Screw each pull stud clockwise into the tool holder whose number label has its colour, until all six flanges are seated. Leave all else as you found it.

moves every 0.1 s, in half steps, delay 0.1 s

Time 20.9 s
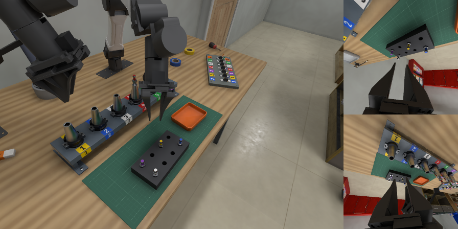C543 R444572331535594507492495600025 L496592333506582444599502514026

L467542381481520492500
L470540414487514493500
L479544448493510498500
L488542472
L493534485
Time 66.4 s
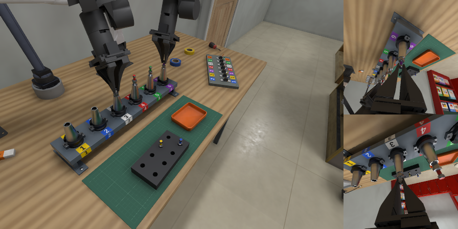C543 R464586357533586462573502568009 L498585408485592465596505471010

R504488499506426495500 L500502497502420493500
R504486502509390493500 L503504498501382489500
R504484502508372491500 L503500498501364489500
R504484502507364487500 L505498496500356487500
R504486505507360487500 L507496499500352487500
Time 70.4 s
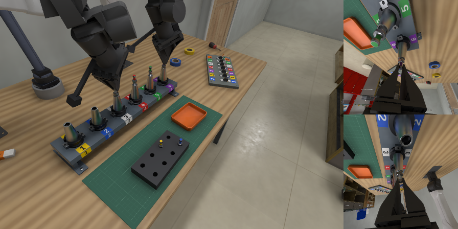C543 R463584360517581556407494536009 L501585410540589520470492595010

R503500495492636503500 L501502492495646509500
R503504495492640503500 L500500490493648511500
R502506493492640506500 L500498490493650511500
R499504493491640505500 L498496491492650509500
R497504492491640505500 L498496494493650511500
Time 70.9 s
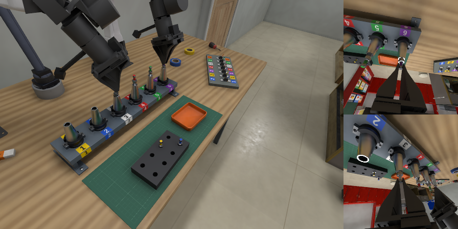C543 R465585359551585514480496598009 L500586409528593477569497572010

R495504494491638505500 L496496495493648511500
R493502495492622503511 L496496498493632511511
R496498495497554500500 L496496495495560504500
R499494498503474498500 L498498494499474496500
R501494502505410496500 L503498495501404492500
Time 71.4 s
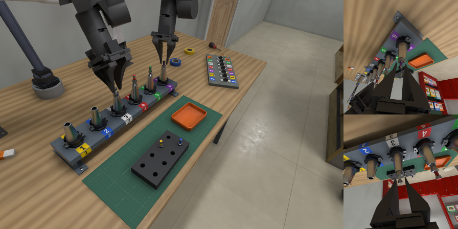C543 R464585357539586467564500577020 L498586408491593464599504485021

R501490504507378492500 L503500498501372489500
R503486500507364489500 L503498498500356487500
R502484503508360488500 L504496499499352486500
R501490504508360491500 L507494502500350484500
R499496506509360493500 L507494502500350484500
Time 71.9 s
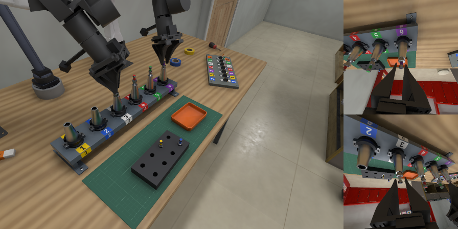C543 R464585358550586510487496599020 L500586408526593474575497566021

R499496506511362491500 L505494503500352484500
R499494506511366491500 L505494503502354486500
R505494506511376491500 L507494502502364486500
R502496506509394493479 L507494502502384486479
R499496506506454495500 L505496503501448492500
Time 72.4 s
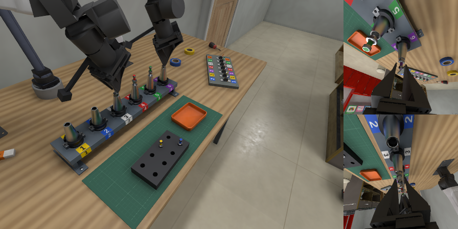C543 R464584360515582556406494533018 L500585409540589520467493594021

R499494506500518497500 L504498502500518500500
R501498502497576502500 L504502499499582506500
R505500496494610502500 L502502493496620508500
R505500496494630502500 L501502492495638509500
R505500493494638502500 L501502492493648511500
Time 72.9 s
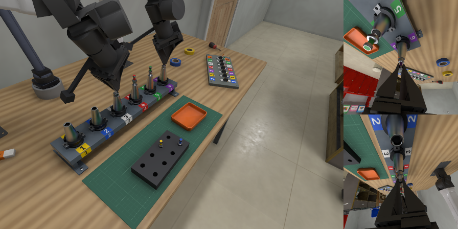C543 R464584360525582551414494552009 L500586410542590512488492599010

R505504493492640503500 L500500490493648511500
R502506493491640505500 L501498492493650511500
R499506493491640505500 L499496493492650509500
R497506492491640505500 L498496494492650509500
R495504494491640505500 L496496495493648511500
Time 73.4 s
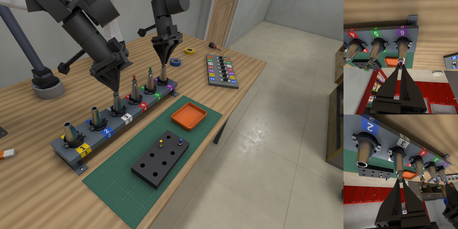C543 R465585359552585502501497600009 L500586409521593471583498555010

R493504495491630505500 L498496497493640511500
R495504497494590502500 L498496497493598508500
R496504498496546501500 L500496497
L502496496497516502500
L502498496497504502500
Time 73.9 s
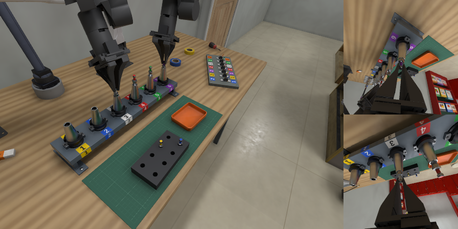C543 R464585357535586463572501569009 L498586408486593465596505473010

R498504501496502501500
hold
hold
R500500500500464500511 L502498496500462497511
R503498500505426496500 L501498494502422493500
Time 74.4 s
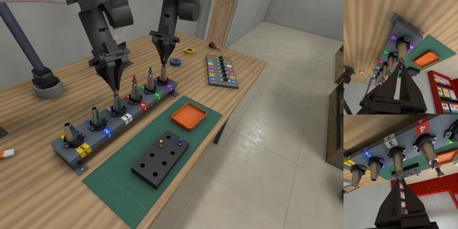C543 R464585357534586462573501568009 L498586408485593466596505472014

R502496503508388494500 L502498496501382489500
R503496508508370494500 L500498497500364487500
R501494507507362492500 L503496498499356486500
R501492507508360491500 L507498499499352486500
R499492506508360491500 L508496501500350484500
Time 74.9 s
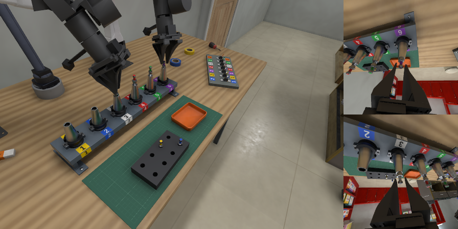C543 R464586358551586504497496600020 L500586408523593471582498557021

R499494506509360493500 L507494502502350486500
R499494506511362491500 L507494502500352484500
R501494507511364491500 L505494503500354484500
R505496506513374490500 L508492501503364485500
R502496506512394493480 L506492501502384486479
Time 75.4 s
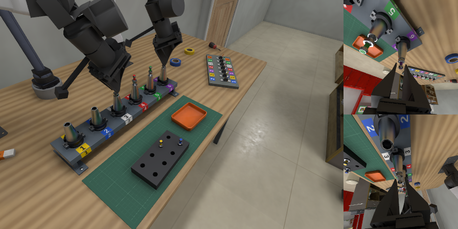C543 R463585360523583551413494549020 L500585409542590512486493599021

R499496506506454495500 L504496502499448493500
R499494506499518498500 L501500504498518501500
R501496502496576501500 L502504499498582507500
R503498498494612502500 L501504494496620508500
R505498496494630502500 L499504493495638509500
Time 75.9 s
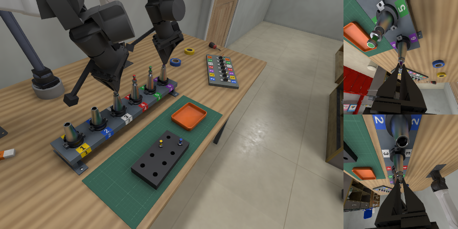C543 R463585360521582554410494544009 L501585410542590516479493598010

R505498496494636502500 L499504493495646509500
R503502495492640503500 L499500493496650511500
R502504493491640505500 L498498494496650511500
R501504494491640505500 L498498494493648511500
R498502494491640505500 L496496495493650511500
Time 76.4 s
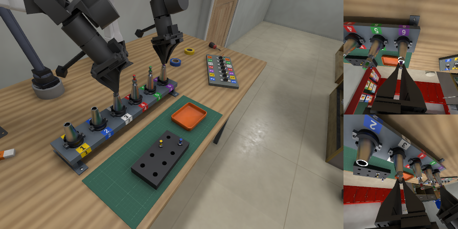C543 R465586359551585508490497599009 L500586409525593473577497564010

R496502495491640505500 L496496498494648512500
R493500495492624503511 L497496500495632509511
R498496497497552500500 L497498500497558502500
R500492497503474498500 L499498498499474496500
R502492503505410493500 L502498496501406492500
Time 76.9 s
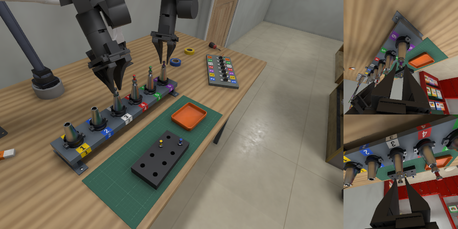C543 R464586357539586468563501578020 L499586408492593464599503486021

R499490506507376492500 L504500499501370489500
R502486503507364489500 L503498498500356487500
R504486502508360488500 L504496499500350487500
R504492505510358490500 L507496499500350487500
R499496506509360493500 L508494501502350486500
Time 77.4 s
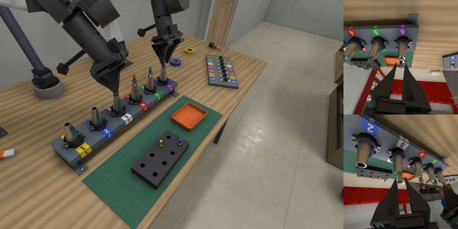C543 R464586359547585522467494594020 L500586408533593481559496581021

R498496507510362490500 L507494502502352483500
R499496506511366491500 L505494503503354485500
R502496506511374491500 L507494502502364483500
R501498504511394494479 L507494502502384486479
R499496506506452495500 L505496503499448493500
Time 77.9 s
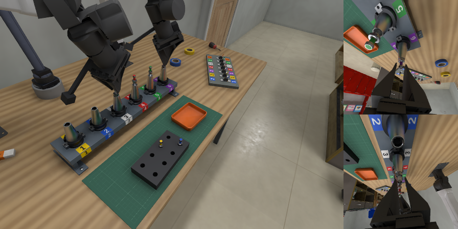C543 R463585360515581556406494533020 L500585410540589521467493594021

R499494506500518497500 L502500503498518501500
R501496502497576502500 L502502499498582507500
R503498498494612502500 L501504494496620508500
R505498496492632503500 L499504493495640509500
R503498495494638502500 L499502493495646509500
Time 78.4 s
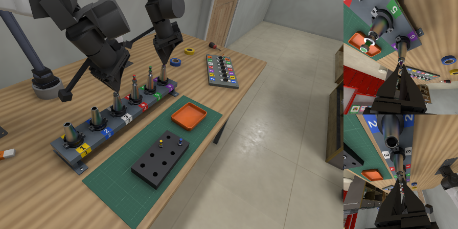C543 R464585360530583548420495560009 L501586410542590507499493600009

R502502493492640503500 L499500493496648511500
R501504492492640506500 L497498492496650511500
R499504493492640503500 L496498495493650511500
R498502494491640505500 L496496495493650511500
R495502494491638505500 L496496498494648512500
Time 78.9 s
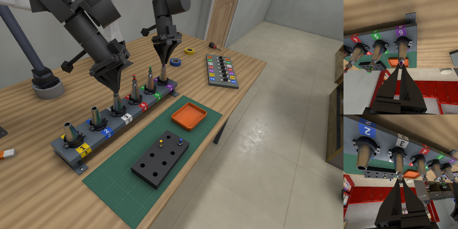C543 R465586358552586496512498599009 L499586408517593468589499545010

R493500495492624503511 L494494499495632509511
R496496495497554500500 L496496498497560502500
R500494500505474496500 L498498497499474496500
R502494503506410495500 L502500496501406492500
R499492506508376494500 L504500499501370489500
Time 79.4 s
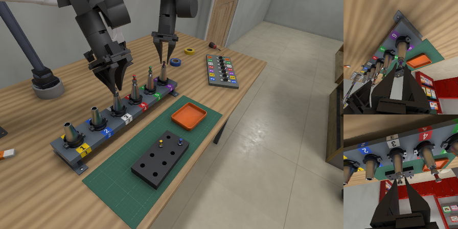C543 R465587358543586473553500585020 L499586408497593463600502499021

R502486503507364489500 L503498498500356487500
R502486503508360488500 L506498498499350486500
R501492504507358489500 L507496499499348486500
R499496506508360491500 L507494502502350486500
R499496506511362491500 L508492504500352484500
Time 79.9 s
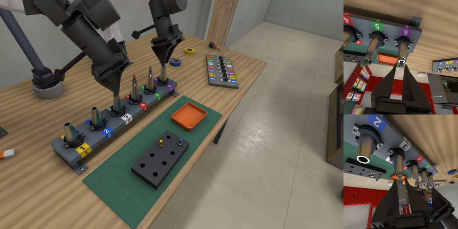C543 R464586359545585527457494590020 L500586408536592485549495587021

R499494506512366493500 L505492503502356486500
R505494506512374493500 L508492501502364486500
R502496506509396493479 L506494501502386486479
R499496506505454493500 L505498503501448492500
R498496504500518497500 L504502502497518500500
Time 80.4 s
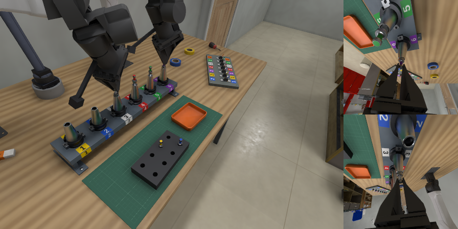C543 R463585360509581558402495521009 L500585410538589526455494589010

R501498502496576501500 L502504499498580507500
R503500498494612502500 L501506494496618508500
R505500496492630503500 L499504493495638509500
R503500495494636502500 L499504493496648511500
R502504493494640505500 L498502491496650511500
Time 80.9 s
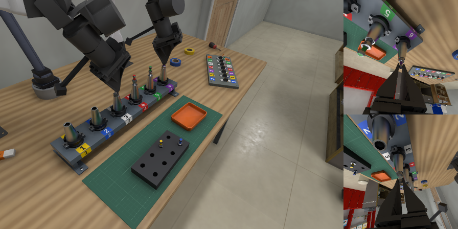C543 R464585360542584535442495581009 L500586409539592493531494595010

R502506493492640506500 L498500491496650511500
R499506493491640505500 L498498494493650511500
R497506492491640505500 L496498495493650511500
R495504494491638505500 L496498498493648511500
R493504495492630503500 L496496498493638511500
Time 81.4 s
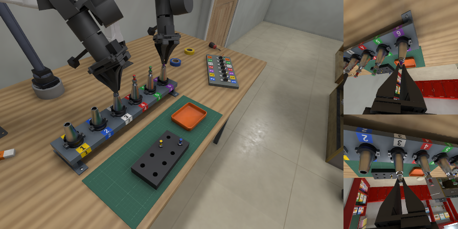C543 R465586358549586485532499595009 L499586408508593465597501524010

R493504498494592502500 L497498500496598508500
L500498500497552505500
hold
hold
R501500502502464499511 L503500498500460497511
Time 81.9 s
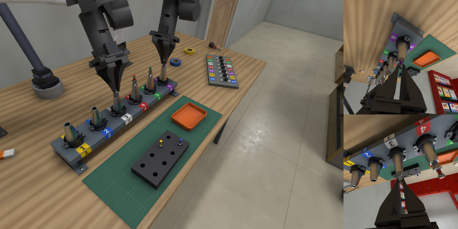C543 R464586357534586462573501568009 L498586408484592465595505470010

R501496502505424496500 L502502496502420493500
R501494504508388494500 L503502498503382488500
R502488503508370491500 L502500499502364486500
R506484501508364488500 L503496498499354486500
R504486502507362489500 L506496498499352486500
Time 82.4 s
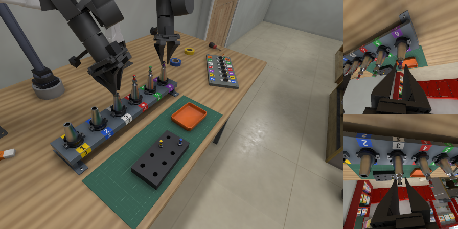C543 R464587358550586494517497598020 L499587408514593467593499538021

R502492506507360489500 L506496501500350487500
R501496507508360494500 L506494501502350486500
R499496506511362491500 L505494503500352484500
R499496506511366491500 L505494503503356485500
R502496506511376491500 L508494501502364486500
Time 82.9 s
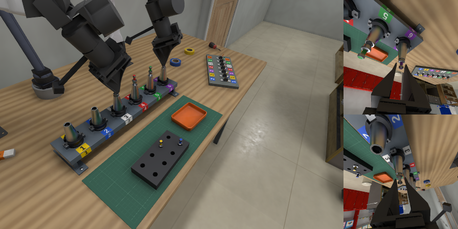C543 R463586359531583545424493565020 L500586409542591503507493600021

R502496506509396493479 L508494501502386486479
R502496506506454495500 L505496503499448493500
R501494504500518497500 L502500503500518500500
R502498503497576502500 L503502498498582507500
R506500498494612502500 L501504494495620509500
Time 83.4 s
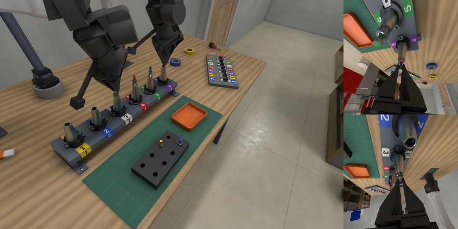C543 R463585361513581557404495529009 L501586410540589523462492592010

R506500495494630502500 L499504493495640509500
R506500495494638502500 L498502491495646509500
R505502493492640503500 L498500491493648511500
R502506493491640505500 L498498491493650511500
R501504494491642505500 L497496492493652511500
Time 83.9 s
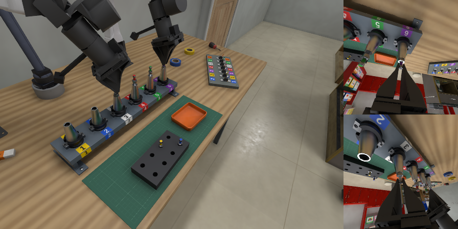C543 R465586359550585514480496598009 L500587409529593477569497572010

R498504494491642505500 L496496495493650511500
R496504495491638505500 L496496498494648512500
R495502497492622503511 L494496499493632511511
R498498497497552500500 L496498498495560504500
R500494497503474498500 L498500497499474496500
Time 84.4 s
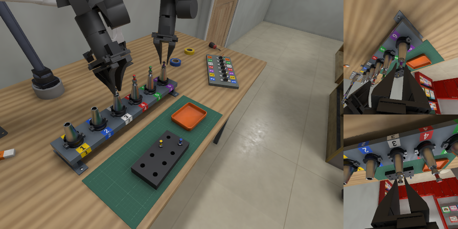C543 R465587357539586468563501578020 L499587408491593464599504487021

R501494502506410495500 L502500496501404492500
R499490506507378492500 L504500499501370489500
R502486503507364489500 L503498498500358487500
R502488503508360488500 L506496498500352487500
R501494504508358491500 L508494501502350486500
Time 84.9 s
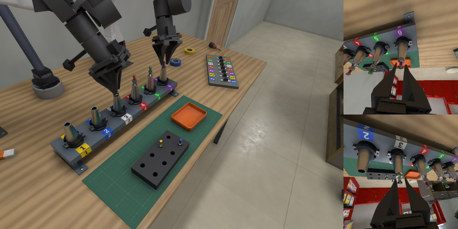C543 R465586358551586504498496600020 L500587408522593471582498557021

R499498506509360493500 L510494503502348486500
R499496506511362491500 L507494502502350483500
R499496506511364491500 L507494502502354483500
R503496508511374491500 L506492501503364485500
R502496506509394493480 L506492501502384486479
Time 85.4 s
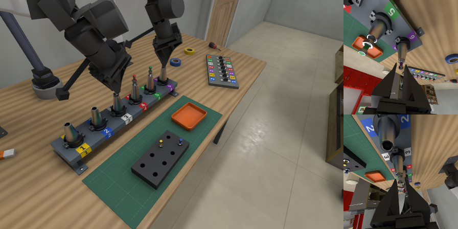C543 R464586360523582552413494549020 L500586409542590513486493599021

R499494506506454495500 L504496502499448493500
R498492504500518497500 L502500503497518500500
R503494500496576501500 L502502499498582507500
R505496496494612502500 L501504494495620509500
R505498493494630502500 L501504492495638509500
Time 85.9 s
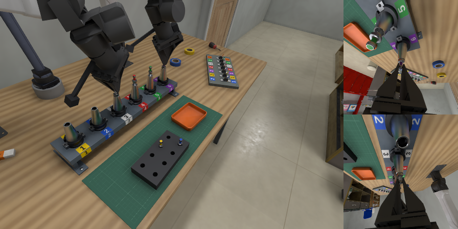C543 R464585360521582553410494544009 L500586410541590516479492597010

R505498493494638502500 L501502492495648509500
R502500493492640503500 L498500491495648509500
R501502492491640505500 L498498491493650511500
R498502491491640505500 L498496494493650511500
R497502492491640505500 L496496495493650511500
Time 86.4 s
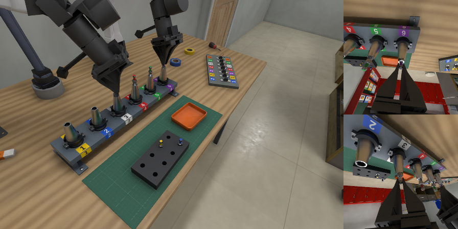C543 R465587359551585508490497599009 L500587409525593473577497564010

R494502492491640505500 L498496497494648512500
R492500493492624503511 L496496498493632511511
R495496497497554500500 L498498497495560504500
R499492498503474498500 L499498496499474496500
R501492502503410495500 L503500495501406492500
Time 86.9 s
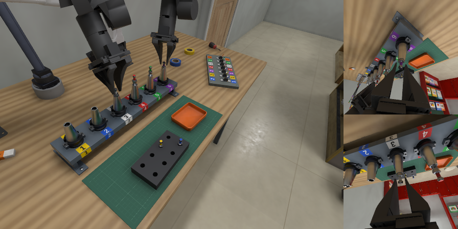C543 R464587357539586468563500578020 L498587408491593464599504486021

R499490506507376492500 L504500499501370489500
R502486503507364489500 L503498498500356487500
R502486503508360488500 L504496499499350486500
R504490505508358491500 L506496501502350486500
R499496506509358493500 L507494502502348486500
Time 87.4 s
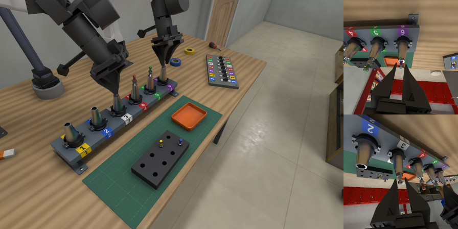C543 R464586359549586516477495597020 L500587408530593477567496574021

R499496506511362491500 L507494502500352484500
R502494506511366491500 L507494502502354486500
R505496506511376491500 L508492501503364485500
R502496506509396493479 L507492502503386488479
R499496506506454495500 L502496503501450492500
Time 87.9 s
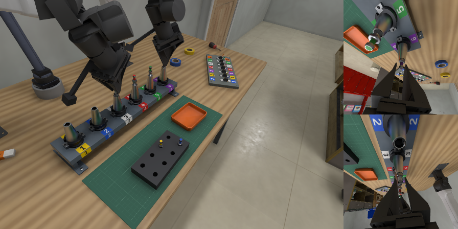C543 R464585360515582556406494533020 L501586409540589521467493594021

R498494504500518497500 L502502503497518500500
R501496502497576502500 L502504499497582505500
R503498498494612502500 L501504494496620508500
R503500495494630502500 L501504494495640509500
R503500495494638502500 L499502493495646509500
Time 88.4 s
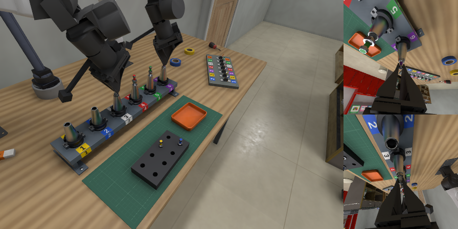C543 R464586360530583548420494560009 L501586410542590507499493600009

R504504492492640503500 L499500493496648511500
R502506493492640506500 L499498493496648511500
R499506493491640505500 L498496494495648509500
R498504491491640505500 L496496495495650509500
R495504494491638505500 L496494498493650511500
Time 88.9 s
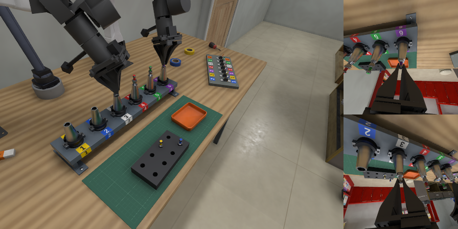C543 R465587358551586496512498599009 L499587408517593468589500546009

R493504495492630503500 L496494498493640511500
R495502497494592502500 L497496500493600508500
L500496497
hold
hold
